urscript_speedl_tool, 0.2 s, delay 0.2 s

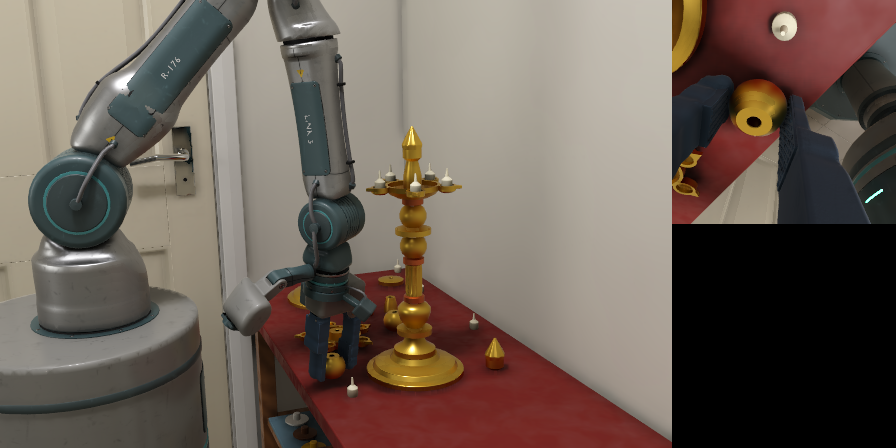R -42 490 1139, -11 98 14, -80 0 -61, 41. Base. Camera 520, -1 22 97, 100 3 0

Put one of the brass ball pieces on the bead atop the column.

speedl(in_tool([-0.215, -0.034, -0.160, -0.04, -0.14, 0.48]), a=5)
rq_move(167)
set_base([0.000, 0.000, 0.00])
